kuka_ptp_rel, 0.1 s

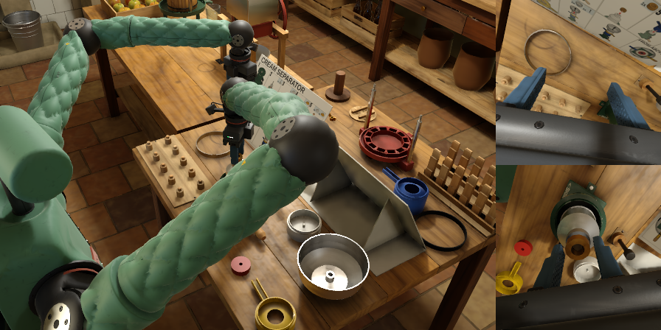R joints 132 16 -118 109 -54 67 126, 634 88 232, 0 0 -100, 77 64 0, 40. L joints 119 51 -110 95 107 -91 52, 809 347 252, 0 0 -100, 20 -98 0, 84. Torso joints 467. Base. Camera 68 -828 1112, 42 64 -65, 84 -55 0

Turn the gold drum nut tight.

R: PTP_REL {A1 -1.63, A2 0.71, A3 1.89, A4 0.02, A5 -1.54, A6 1.62, A7 -11.58}
